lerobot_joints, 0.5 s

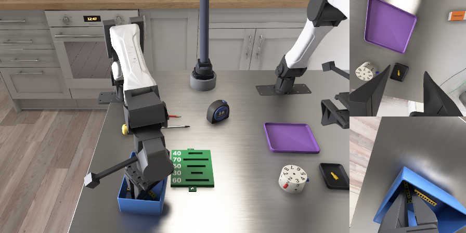R joints 13 44 67 69 91 -112, 526 -238 19, 0 -2 -100, -82 -57 1, 12. L joints 1 25 74 82 90 3, 397 294 123, 0 1 -100, -4 100 1, 75. Camera 943 -164 595, -78 4 -62, 6 100 -1
{"right_j1.pos": 12.9, "right_j2.pos": 44.0, "right_j3.pos": 67.1, "right_j4.pos": 69.2, "right_j5.pos": 91.1, "right_j6.pos": -112.1, "right_grip.pos": 16, "left_j1.pos": 0.9, "left_j2.pos": 24.8, "left_j3.pos": 73.8, "left_j4.pos": 81.6, "left_j5.pos": 90.5, "left_j6.pos": 2.9, "left_grip.pos": 100}

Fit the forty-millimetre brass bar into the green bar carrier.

{"right_j1.pos": 13.9, "right_j2.pos": 45.1, "right_j3.pos": 61.7, "right_j4.pos": 72.4, "right_j5.pos": 90.3, "right_j6.pos": -90.7, "right_grip.pos": 16, "left_j1.pos": 0.9, "left_j2.pos": 24.8, "left_j3.pos": 73.8, "left_j4.pos": 81.6, "left_j5.pos": 90.5, "left_j6.pos": 2.9, "left_grip.pos": 100}
